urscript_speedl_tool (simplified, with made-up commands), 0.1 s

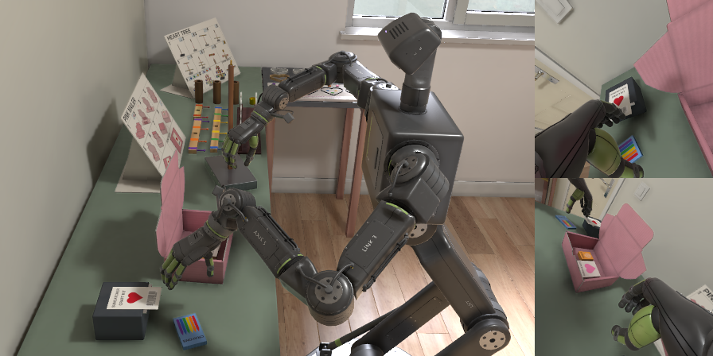R -48 808 1531, -11 99 -8, -81 -14 -57, 30, tips 15 24 124, 21 69 125, 4 70 125, -12 70 122, -28 72 109. L -147 861 1061, -2 100 3, 95 1 30, 81, tips 15 2 125, 21 -95 125, 4 -95 125, -12 -95 122, -28 -96 107. Base. Camera 1755, 2 49 87, 100 -4 0

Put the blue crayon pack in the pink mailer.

right: speedl(in_tool([0.002, 0.003, 0.000, 0.00, 0.00, 0.00]), a=5)
right: rq_move(174)
right: set_thumb([0.000, 0.000, 0.000])
right: set_index([0.000, 0.000, 0.000])
right: set_middle([0.000, 0.000, 0.000])
right: set_ring([0.000, 0.000, 0.000])
right: set_little([0.000, 0.000, 0.000])
left: speedl(in_tool([-0.142, -0.051, 0.040, 0.05, -0.09, -0.29]), a=5)
left: rq_move(38)
left: set_thumb([0.000, 0.000, 0.000])
left: set_index([0.000, 0.000, 0.000])
left: set_middle([0.000, 0.000, 0.000])
left: set_ring([0.000, 0.000, 0.000])
left: set_little([0.000, 0.000, 0.000])
set_base([0.000, 0.000, 0.00])
